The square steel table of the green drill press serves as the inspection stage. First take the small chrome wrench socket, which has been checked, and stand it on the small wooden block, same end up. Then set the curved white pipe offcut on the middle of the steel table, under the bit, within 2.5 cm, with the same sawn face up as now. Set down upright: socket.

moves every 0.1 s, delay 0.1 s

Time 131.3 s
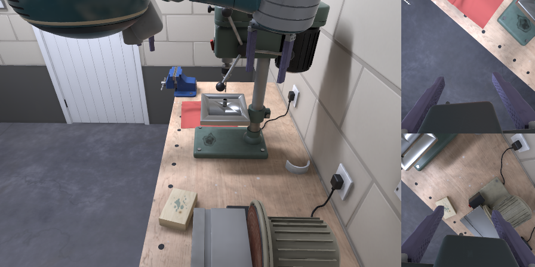C535 R541563402500600500569500428080e531511347 L448583513500600500569500428080e393522503

hold
R500502500 L500502500
R500509500e500509500 L500509500e500509500
R500517500e500518500 L500517500e500518500
R500525500e500524500 L500525500e500524500
R500529500e500525500 L500529500e500525500
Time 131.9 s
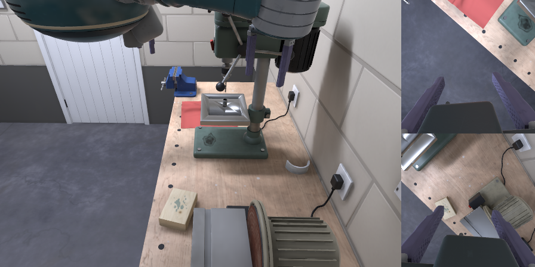C535 R541568401500600500569500428080e531516347 L448587513500600500569500428080e393527503

R500528500e500525500 L500528500e500525500
R500526500e500525500 L500526500e500526500
R500524500e500525500 L500524500e500525500
R500524500e500524500 L500524500e500525500
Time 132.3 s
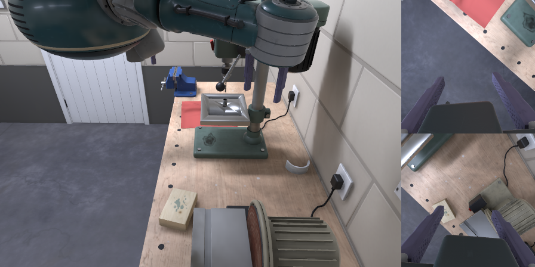C535 R541578402500600500569500428080e531524347 L448597513500600500569500428080e393535502

R500520500e500523500 L500520500e500523500
R500513500e500518500 L500513500e500517500
hold
hold
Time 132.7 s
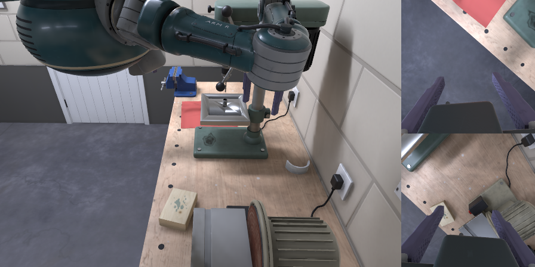C535 R541586401500600500569500428080e531533347 L448605513500600500569500428080e393544502

hold
R500501500
hold
R500501501500500500460
R498505506502500498500
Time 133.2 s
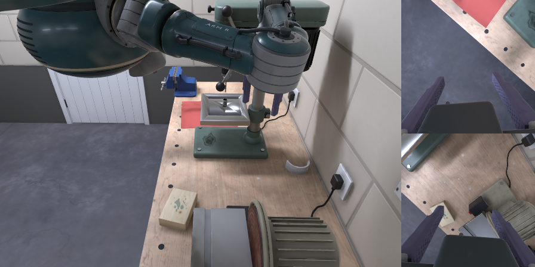C535 R541586402500600500569500428080e531533347 L448605513500600500569500428080e393544502

R495511512504501496500
R491520522507501493500
R488527530510501490500
R486532537512501488500
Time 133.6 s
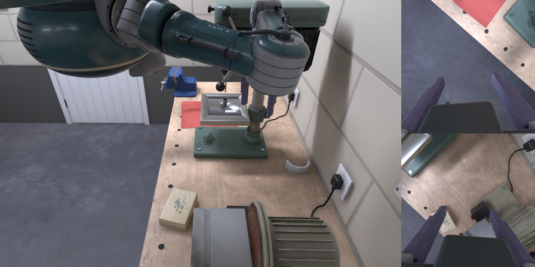C535 R539590406505600504568500427068e531535348 L448605513500600500569500428080e393544502

R484534540512502487500
R483533542513502486500
R482532543513503485500
R482530543514503485500
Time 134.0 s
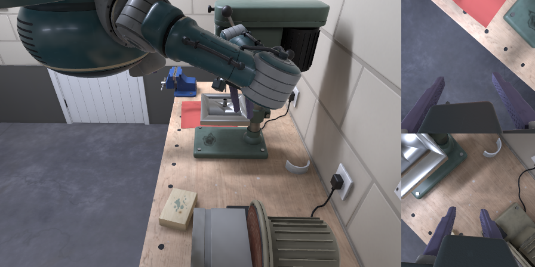C535 R533605423525594521566499425040e530550358 L448605513500600500569500428080e393544502

R482529543513503485500e485542533
R482527543513503485500e481540535
R481525545512504485500
R482521547512505486500 L500500500
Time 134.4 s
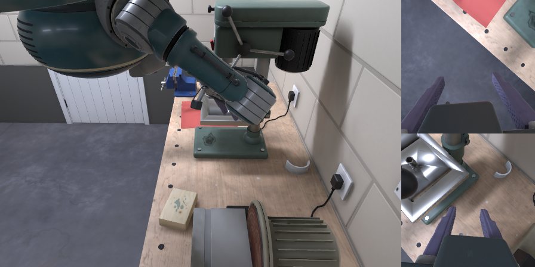C535 R526615438542584534563500423040e526562368 L448605513500600500569500428080e393544503

R483517549511505486500
R487511552509505487500
R491504552507505489500
R498498549504505493500e476501546
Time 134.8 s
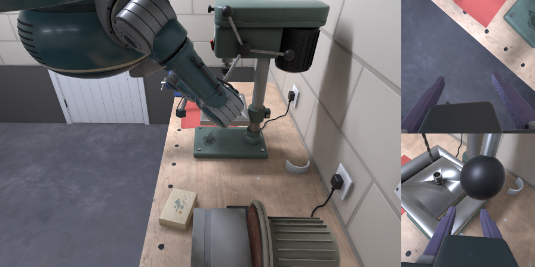C535 R519622457559569542558500418040e513574385 L448605513500600500569500428080e393544503

R504495543502504497500e484494540
R507494532e491491529
R507495522500502501500e495493520
R505497512
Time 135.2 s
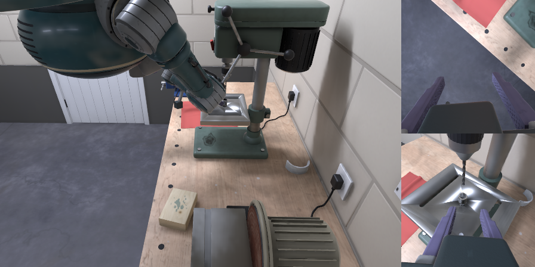C535 R520620474565564541553500415040e505574401 L448605513500600500569500428080e393544503

hold
hold
hold
hold
R505505503500500500494
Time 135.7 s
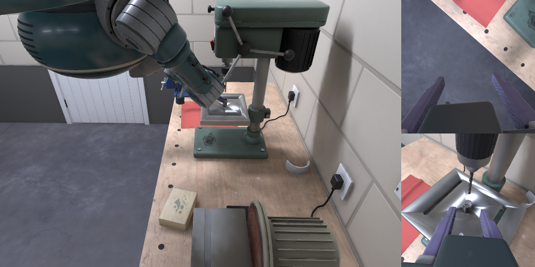C535 R521620477565564540552501415040e505573403 L448605513500600500569500428080e393544503

R510510507
R514514510
R516516511
R515515510
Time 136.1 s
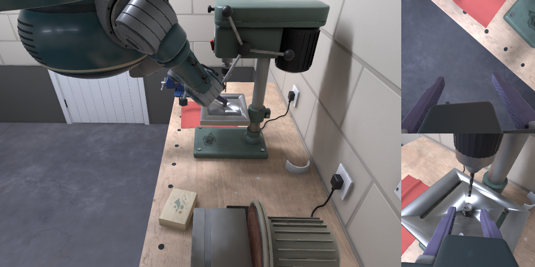C535 R524623480565564540552500415040e504572405 L448605513500600500569500428080e393544503

R511512508
R506507504
R503503502
hold
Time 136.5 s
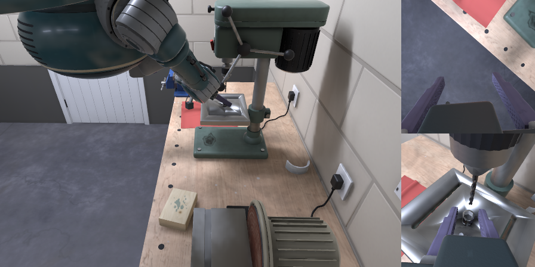C535 R529628483565564540552500415034e502571408 L448605513500600500569500428080e393544503

hold
hold
R500500500500500500466
hold
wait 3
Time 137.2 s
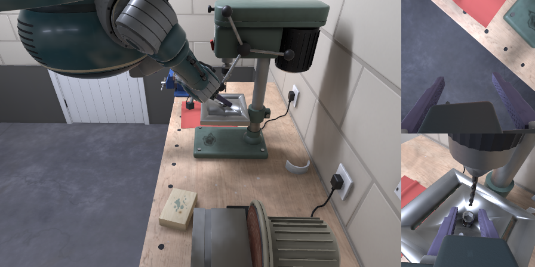C535 R529628483565564540552501415025e502571408 L448605513500600500569500428080e393544503

hold
hold
hold
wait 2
R494496495499501500500
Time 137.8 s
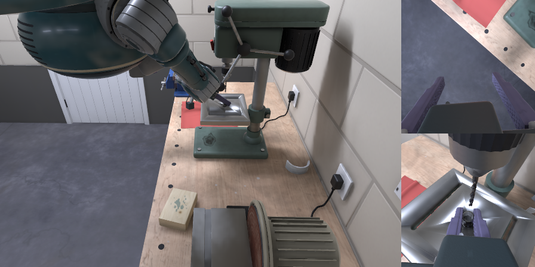C535 R529628483565564540552501415016e502571408 L448605513500600500569500428080e393544503

R486492489499502500500
R475491479500504500500
R468492470500506499500e495510486
R469494463500507499500
